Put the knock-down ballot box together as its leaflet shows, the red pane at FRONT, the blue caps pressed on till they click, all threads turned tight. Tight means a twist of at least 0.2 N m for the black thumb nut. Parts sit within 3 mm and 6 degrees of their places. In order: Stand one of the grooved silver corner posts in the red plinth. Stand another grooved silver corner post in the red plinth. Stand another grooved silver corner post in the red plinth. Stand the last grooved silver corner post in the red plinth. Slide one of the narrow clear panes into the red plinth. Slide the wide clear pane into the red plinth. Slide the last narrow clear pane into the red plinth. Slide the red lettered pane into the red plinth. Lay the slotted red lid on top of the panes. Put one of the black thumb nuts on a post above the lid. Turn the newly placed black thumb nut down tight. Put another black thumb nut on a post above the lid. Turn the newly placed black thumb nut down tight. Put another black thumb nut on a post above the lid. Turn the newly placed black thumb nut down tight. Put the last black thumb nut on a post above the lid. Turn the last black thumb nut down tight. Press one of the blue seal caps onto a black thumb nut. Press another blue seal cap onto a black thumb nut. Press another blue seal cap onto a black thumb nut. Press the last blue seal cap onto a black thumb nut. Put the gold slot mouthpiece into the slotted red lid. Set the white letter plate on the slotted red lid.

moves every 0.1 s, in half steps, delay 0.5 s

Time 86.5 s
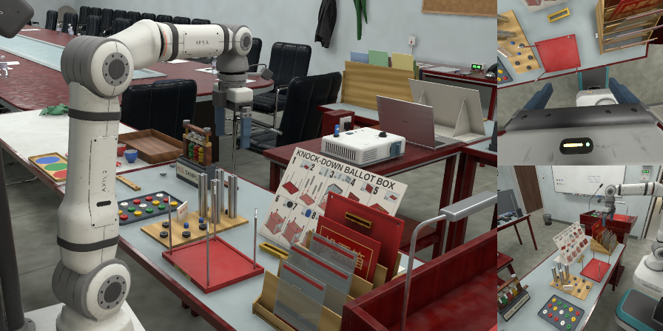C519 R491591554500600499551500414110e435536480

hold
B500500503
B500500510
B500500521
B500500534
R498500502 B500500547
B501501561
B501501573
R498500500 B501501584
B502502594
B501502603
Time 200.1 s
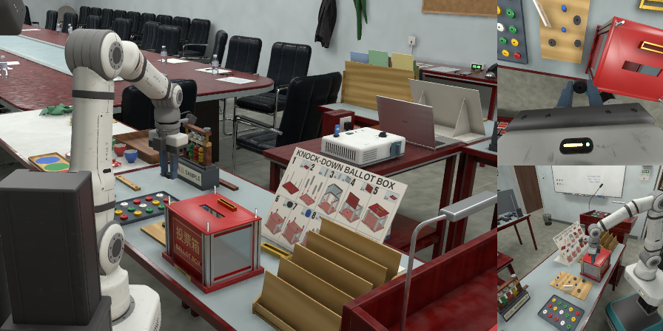C519 R446631603499600500585501447026e421536519

R554510406498476498500
R554516408498474498500
R552520410500472498500
R549524416500470498500
R537526434498470498500
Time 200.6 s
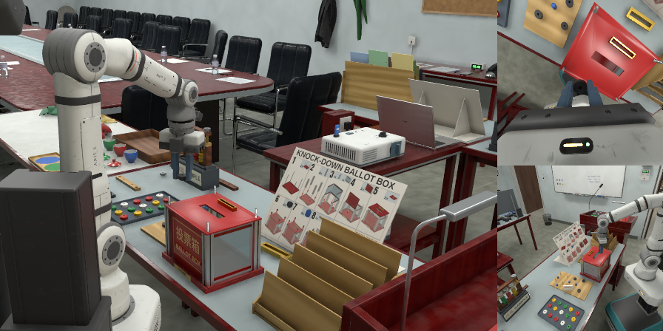C519 R459627581499600500597501476026e415535504

R526530455498472498500
R517536473498474498500
R509540484498478500500
R504526494500488500500
R502508500500496500500
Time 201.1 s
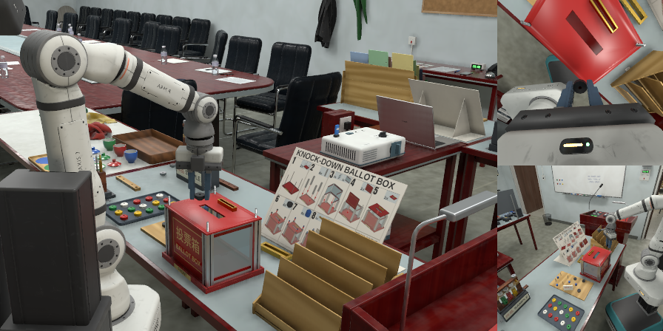C519 R473632557499600501600501501026e409536501

hold
hold
R500506500
R500510500
R500510500
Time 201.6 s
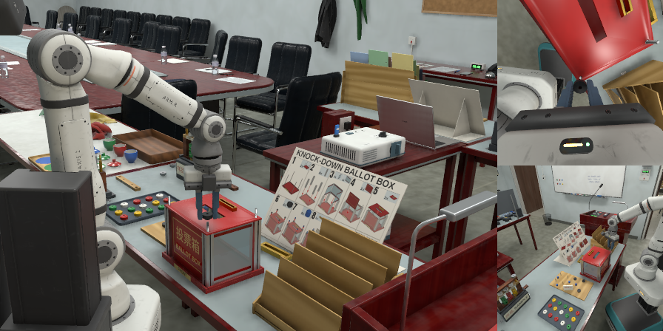C519 R476640552499600500598501520026e411536503

R500508500
R500508500
R500508500
R500506500
hold
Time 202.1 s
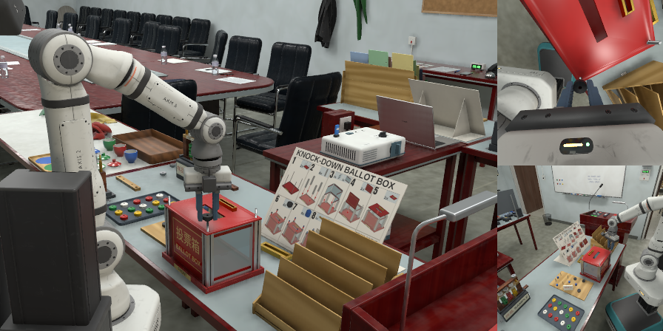C519 R476641552499600500598501520026e412536504

hold
hold
R500508500
R500518500
R500520500
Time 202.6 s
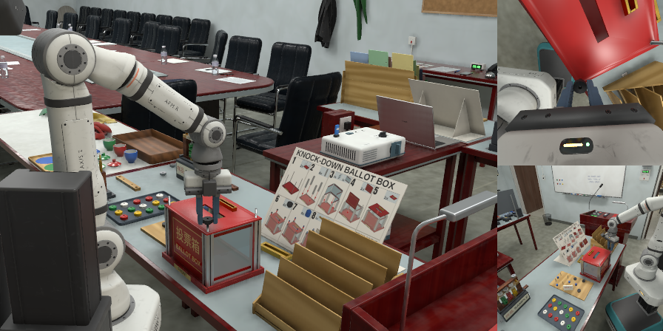C519 R476643552499600500598501520026e413536504

R500516500500508500500
R500510500500546500500
R500504500500588500500
R500502500500608500500
R500502500500612500500
R500502500500612500500
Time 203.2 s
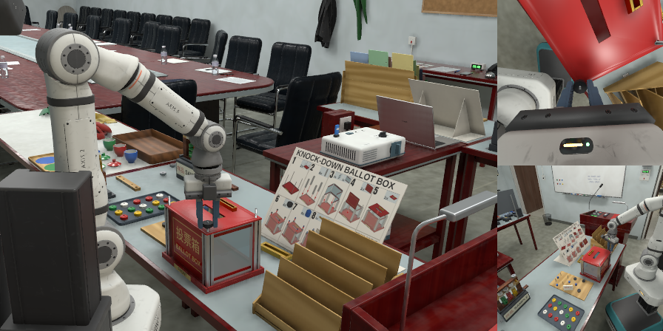C519 R476647552499600500598501519026e415535506

R500502500500612500500
R500502500500612500500
R500502500500614500500
R500502500500614500500
R500502500500612500500
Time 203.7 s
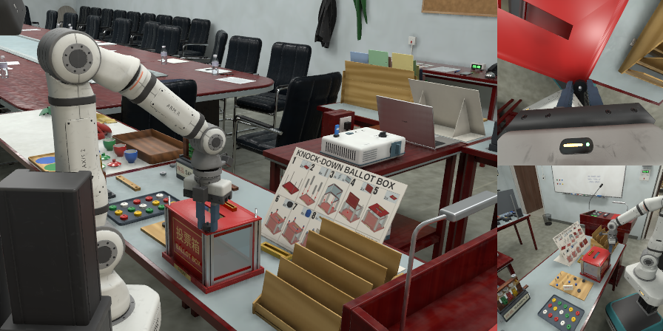C519 R476647552499600500579500439026e415535506

R500502500500612500500
R500502500500612500500
R500502500500612500500
R500502500500612500500
R500502500500614500500
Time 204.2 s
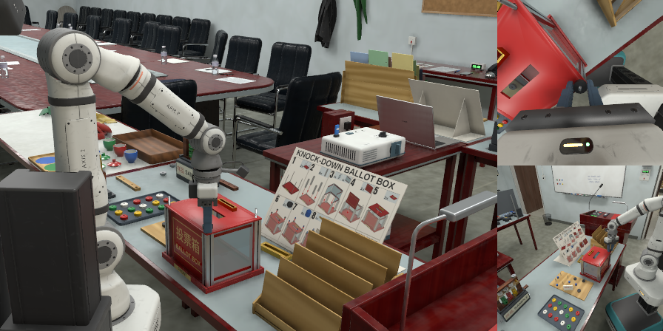C519 R476647552499600500487500401026e415535506

R500502500500614500500
R500502500500612500500
R500502500500610500500
R500502500500598500500
R500502500500580500500
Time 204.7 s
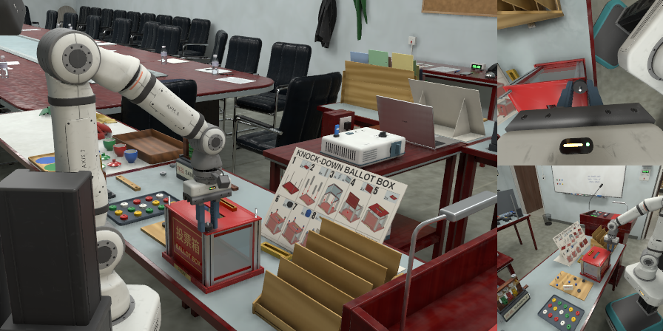C519 R476647552500600500408500462026e415535506

R500502500500546500500
R500502500500516500500
hold
hold
R500502500500454500510
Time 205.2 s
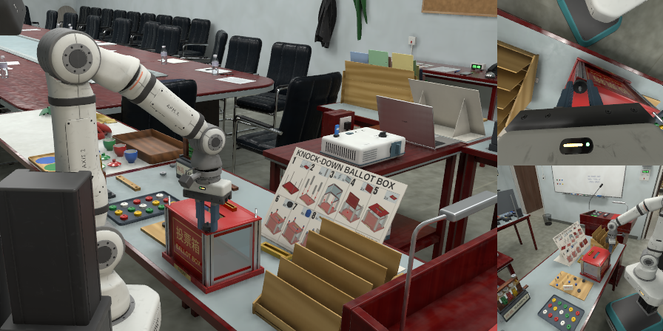C519 R476647552500600500416500555026e415535506

R500502500500408500507
R500502500500388500500
R500502500500386500500
R500500500500388500500
R500498500500388500500
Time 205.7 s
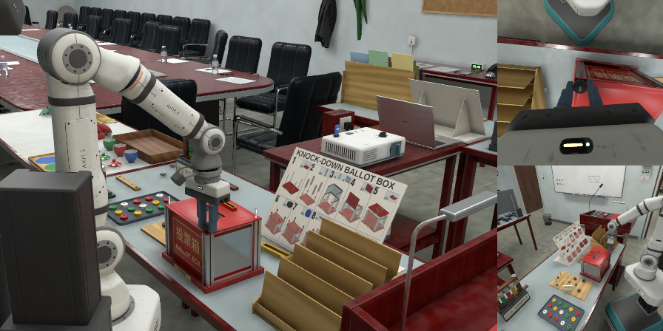C519 R476647552500600499422500563026e415535506

R500498500500388500500
R500500500500388500500
R500500500500388500500
R500500500500388500500
R500500500500390500500
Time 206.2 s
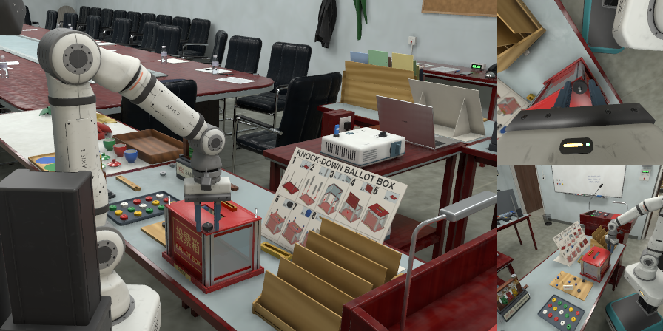C519 R476648552500600500406500466033e415535506

R500500500500390500500
R500500502500388500500
R500500500498388500500
R500500500498388500500
R500500500500388500500
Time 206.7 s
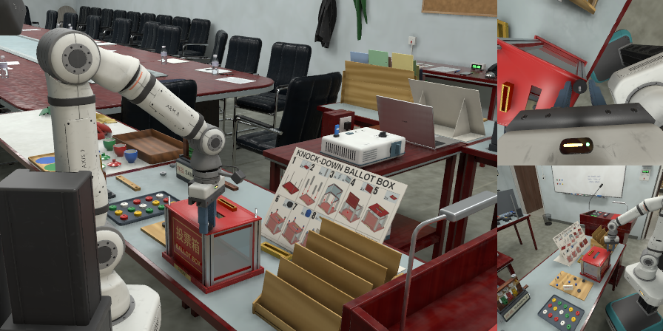C519 R476648552500600500483500401033e414535506

R500500500500388500500
R500500500500388500500
R500500500500390500500
R500500500500390500500
R500500500500388500500
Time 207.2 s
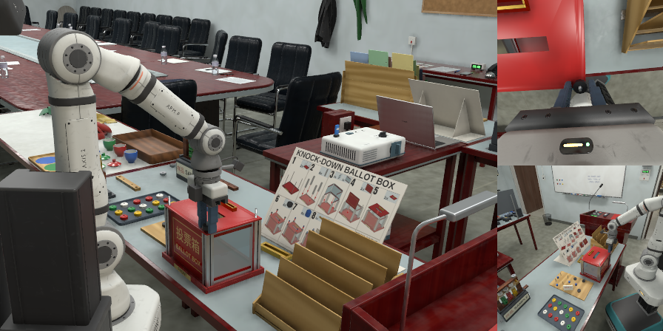C519 R476648552499600500577500436033e415535506

R500500500500388500500
R500500500500388500500
R500500500500388500500
R500500500500388500500
R500500500500388500500
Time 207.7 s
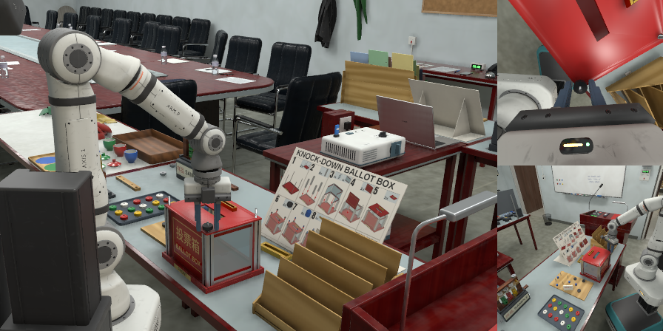C519 R476648552499600500594501534033e415535506

R500500500502390500500
R500500500502396500500
R500500500500434500500
hold
hold
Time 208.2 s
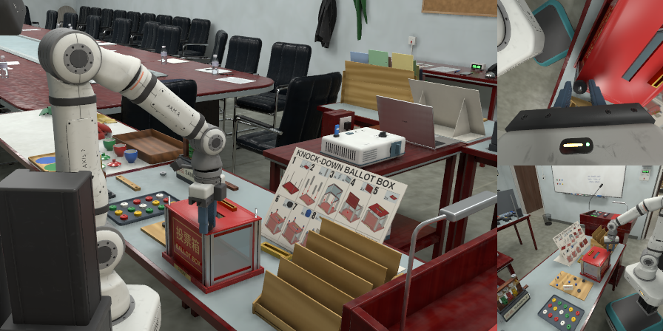C519 R476648552499600499517501598033e415535506

hold
R500500500500546500467
R500500500500592500500
R500500500500610500500
R500500500500612500500
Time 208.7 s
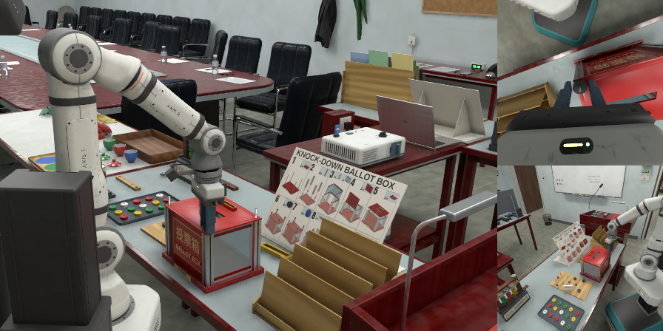C519 R476648552499600500458500591033e415535506

R500500500500612500500
R500500500500612500500
R500500500500612500500
R500500500500612500500
R500500500500612500500
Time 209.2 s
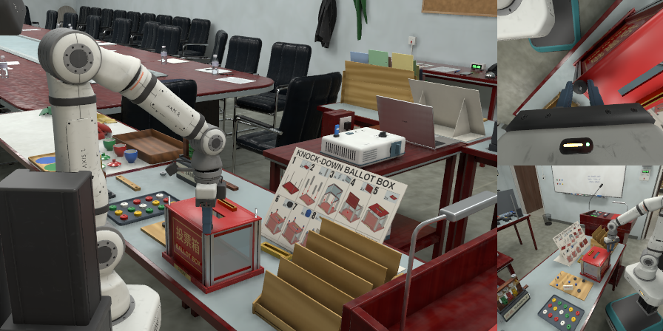C519 R476648552499600500522500598025e415535506

R500500500500612500500
R500500500500612500500
R500500500500612502500
R500500500500612502500
R500500500500612500500
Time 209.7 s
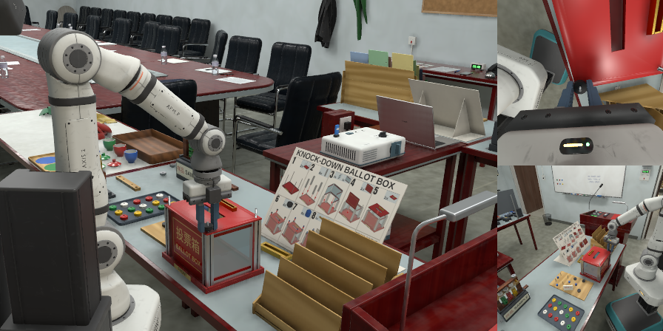C519 R476648552500600500595500530024e415535506

R500500500500612500500
R498500500500612502500
R498500500500612500500
R498500500500612500500
R498500500500612502500
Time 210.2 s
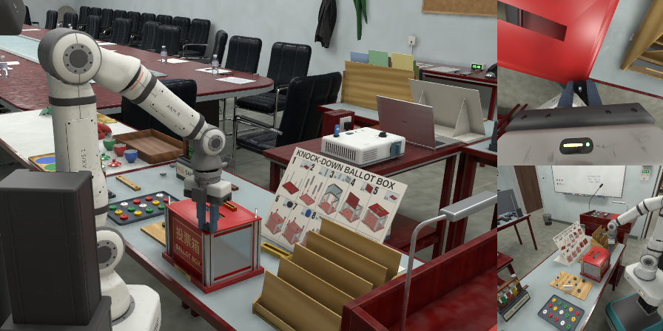C519 R476648552500600500573500432024e415535506

R498500500500612500500
R498500500500612500500
R498500500502612500500
R498500500500612500500
R500500500500612500500
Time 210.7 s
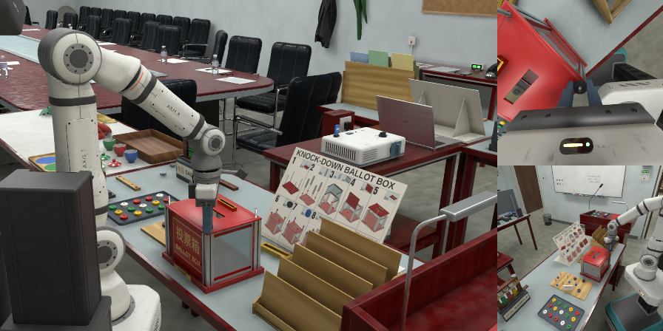C519 R476648552500600499478499402024e415535506

R500500502502612500500
R500500502500612500500
R500500502500610500500
R500500502502602500500
R500500502500564500500
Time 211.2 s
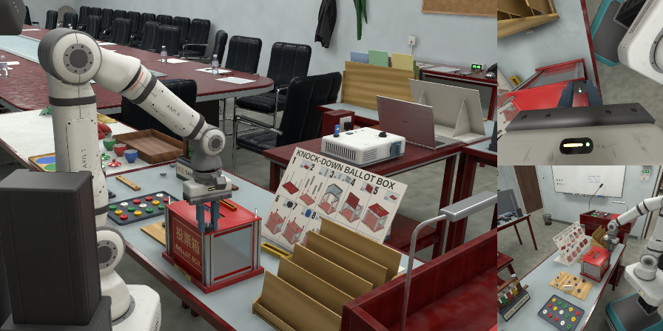C519 R476648551500600499405499470024e415535506

R500500502500524500500
hold
hold
R500500500500500500510
R500500500500500500509
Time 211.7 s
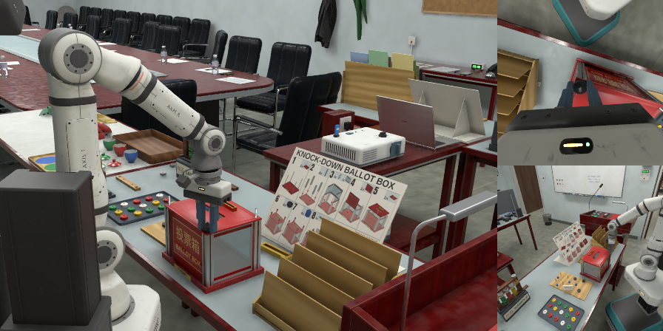C519 R476648552499600500422500562024e415535506

hold
hold
R500500500502492500500
R500500500502452500500
R500500500500412500500
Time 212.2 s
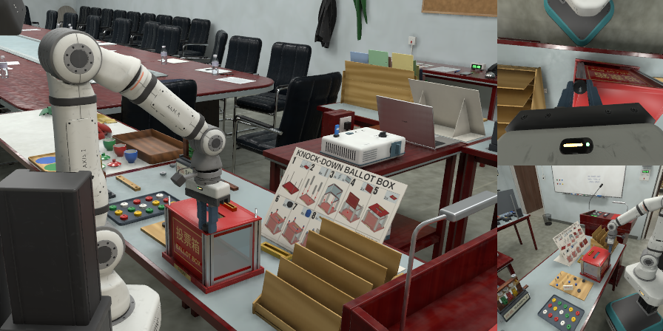C519 R476648552499600499425500566031e415535506

R500500500500392500500
R500500502500388500500
R500500500500388500500
R500500500500388500500
R500500500500388500500
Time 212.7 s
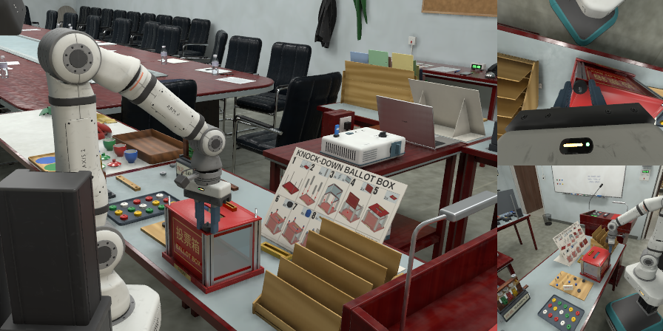C519 R476648551499600500407499537033e415535506

R500500500500388500500
R500500500500388500500
R500500500500390500500
R500500500500390500500
R500500500500388500500
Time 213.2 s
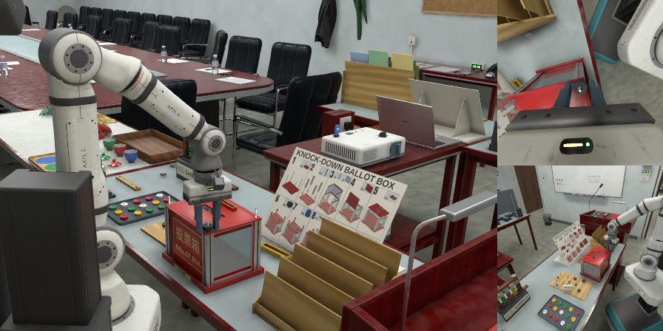C519 R476648552499600500422499438033e415535506

R500500500500388500500
R500500500500388500500
R500500500500388500500
R500500500500388500500
R500498500500388500500
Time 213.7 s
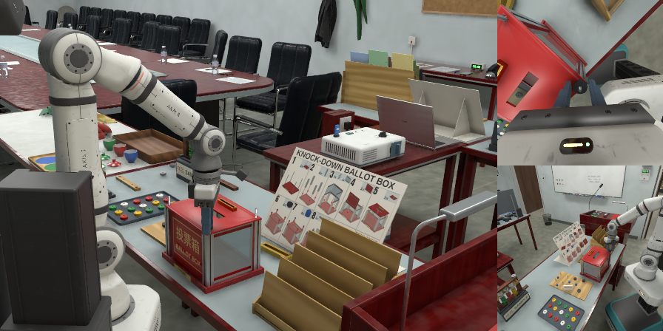C519 R476648552499600500514500401033e415535506

R500498500500388500500
R500500500500390500500
R500500500500390500500
R500500500500388500500
R500500500500388500500
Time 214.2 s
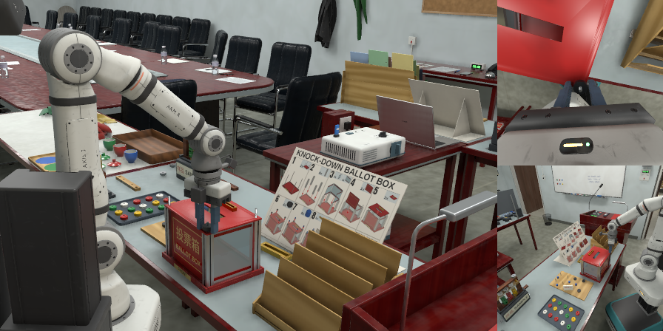C519 R476648552499600500593501463033e415535506

R500500500500388500500
R500500500500388500500
R500500500500388500500
R500500500502388500500
R500500500502388500500
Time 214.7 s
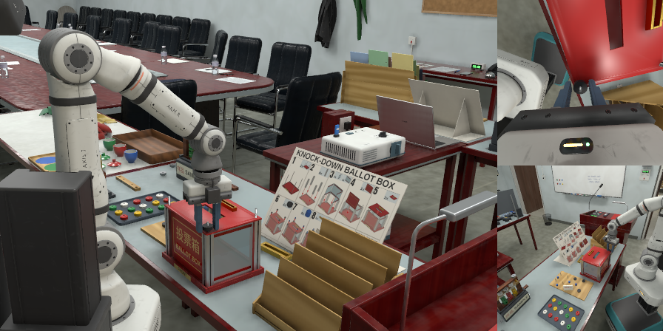C519 R476648552499600500579501561033e415535506

R500500500500396500500
R500500500500436500500
R500500500500476500500
hold
hold
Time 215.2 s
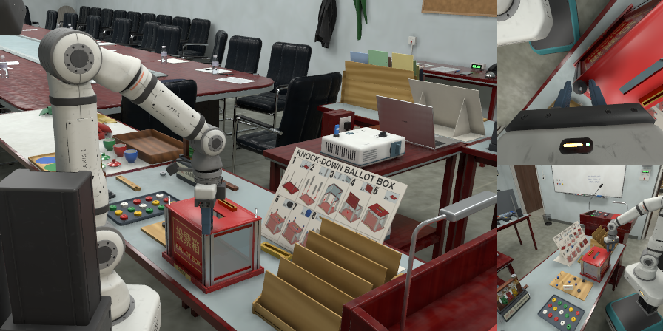C519 R476648552499600500486500599033e415535506

R502500500500502500467
hold
R500500500
hold
R500500500500508500500
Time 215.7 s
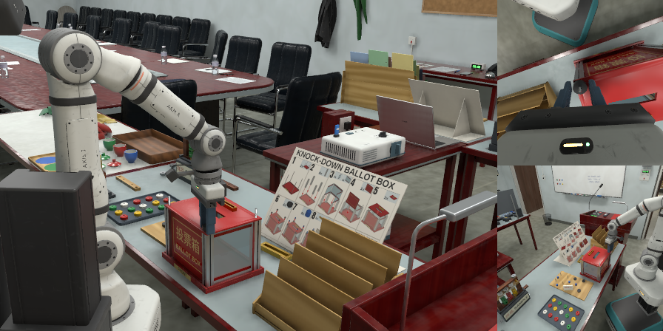C519 R476648552499600500458500591033e415535506

R500500500500546500500
R500500500500588500500
R500500500500608500500
R500500500500612500500
R500500500500612500500
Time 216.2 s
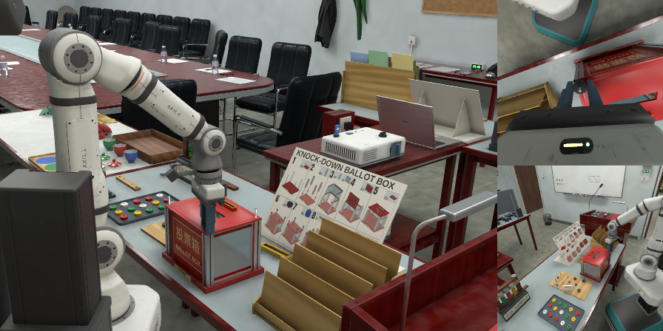C519 R476648552499600500460500592026e415535506

R500500500500612500500
R500500500500612500500
R500500500500612500500
R500500500500612500500
R500500500500610500500
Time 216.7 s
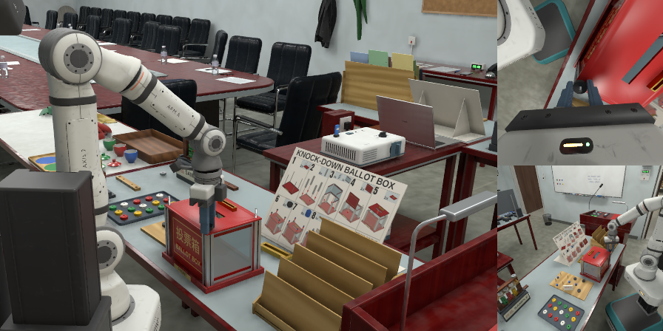C519 R476648552499600500551500586026e415535506

R500500500500610500500
R500500500500612500500
R500500500500612500500
R500500500500612500500
R500500500500612500500
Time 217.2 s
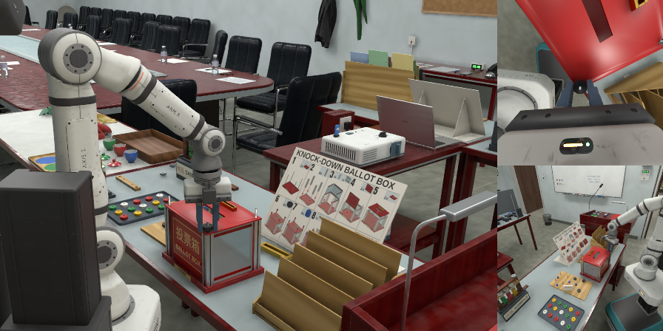C519 R476648552499600500600501499026e415535506

R500500500500612500500
R500500500500612502500
R500500500500612502500
R500500500500612500500
R500500500500612500500
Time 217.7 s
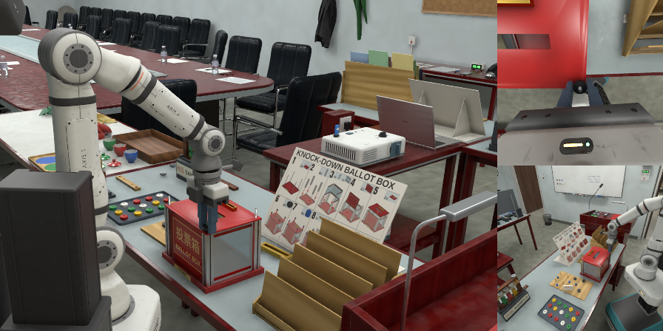C519 R476648552500600500549500413026e415535506

R500500500500612500500
R500500500500612500500
R500500500500612500500
R500500500500612500500
R500500500500612500500
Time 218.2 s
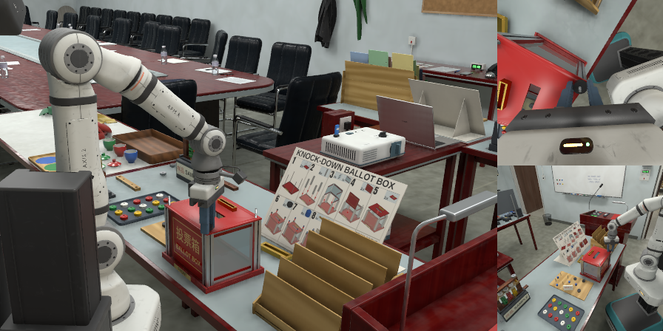C519 R476648552499600500449499414026e415535506

R500500500500612500500
R500500500500612500500
R500500500500604500500
R500500500500564500500
R500500500500524500500
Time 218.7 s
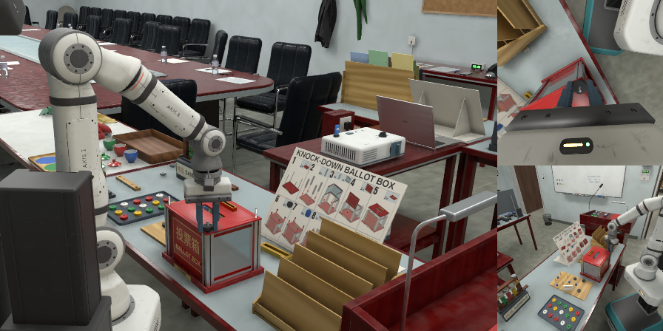C519 R476648552499600500400499501026e415535506

hold
hold
R500500500500500500510
R500500500500500500507
hold
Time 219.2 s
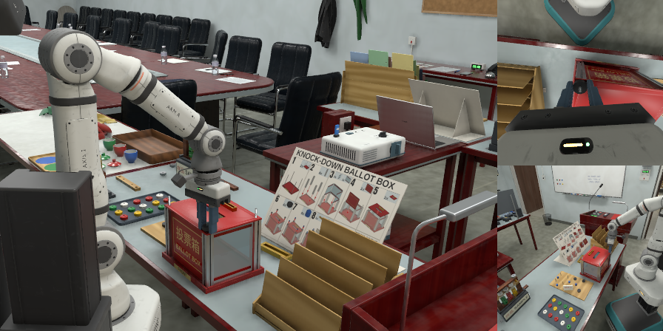C519 R476648552500600500425500566026e415535506

hold
R500500500500492500500
R500500500500452500500
R500500500500412500500
R500500500500392500500
R500500500500388500500
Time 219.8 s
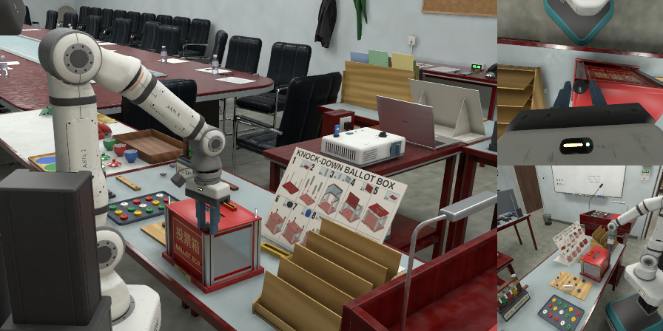C519 R476648552500600500425500566033e415535506

R500500500500388500500
R500500500500388500500
R500500500500388500500
R500500500500390500500
R500498500500390500500
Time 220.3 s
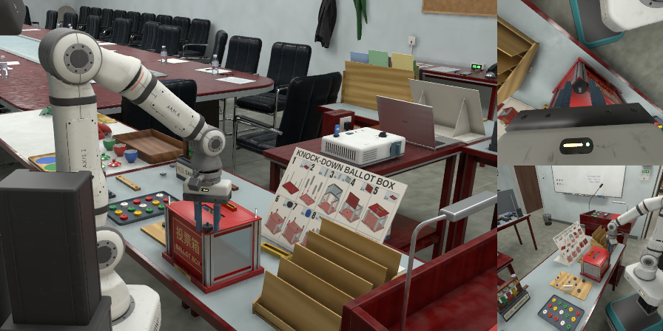C519 R476648552499600500400499496033e415535506

R500498500500388500500
R500500500500388500500
R500500500500388500500
R500500500500388500500
R500500500500388500500
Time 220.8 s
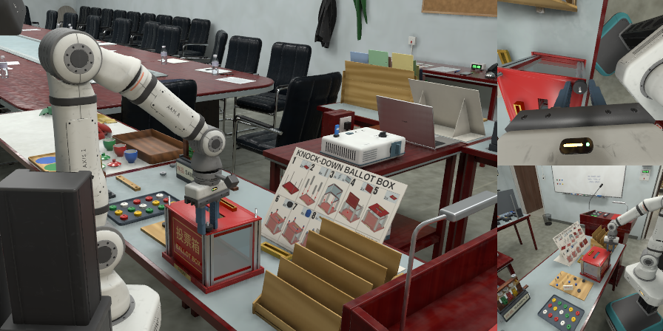C519 R476648552499600500453500412033e415535506

R500500500500388500500
R500500500500388500500
R500500500500390500500
R500500500500390500500
R500498500500388498500
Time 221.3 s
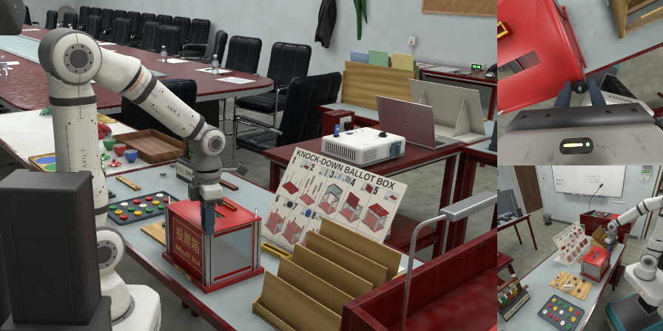C519 R476648552499600500553500415033e415535506

R500498500500388498500
R500500500500388500500
R500500500500388500500
R500500500500388500500
R500500500500388500500
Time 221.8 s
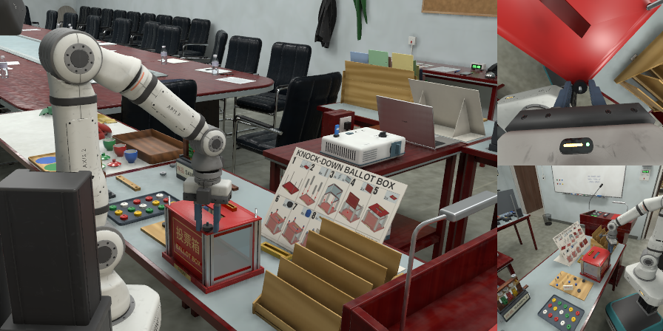C519 R476648552499600500600501503033e415535506

R500500500500388500500
R500500500500390500500
R500500500500390500500
R500500500500396500500
R500500500500434500500
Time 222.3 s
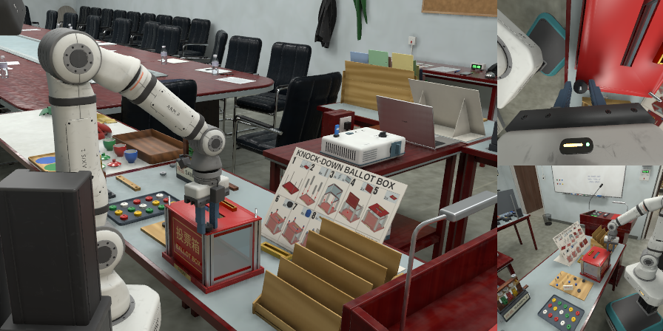C519 R476648552499600500547501588033e415535506

hold
R500498500502496500500
hold
R500500500
R500500500500502500467
